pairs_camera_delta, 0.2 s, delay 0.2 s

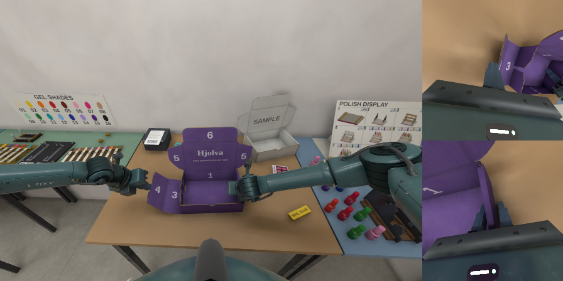R 110 202 686, -3 31 95, 100 -2 4, 24. L -240 174 619, 29 45 85, 94 -30 -17, 0. Base. Head 0 40. Camera 1434, 0 -77 -64

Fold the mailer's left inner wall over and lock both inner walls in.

R: position x=+2 y=+13 z=+14 rotation rx=+2.1 ry=+0.4 rz=-0.4 | L: position x=+73 y=-39 z=-23 rotation rx=-15.2 ry=-6.1 rz=+12.2 grip=+15 | base forward=+0 left=+0 turn_left=+0.0
